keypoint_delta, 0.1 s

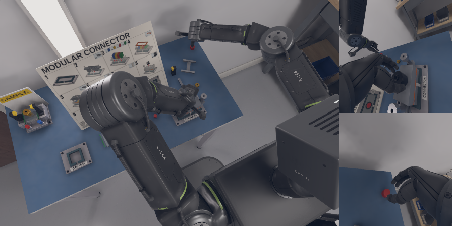R 150 817 672, 0 100 0, 29 0 96, 29, tips 13 19 105, 20 60 106, 6 60 105, -8 34 55, -18 33 50. L 114 764 340, 2 100 1, -41 2 -91, 42, tips 13 -12 105, 20 -66 106, 5 -66 105, -8 -34 52, -18 -33 48. Base. Camera 1711, 4 94 35, 100 -4 0

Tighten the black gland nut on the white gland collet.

R500500500t500500500m500500500r500500500l500500500 L498502499533499488461500506t500499500i500500500m500500500r500500501l500500501 B500500500
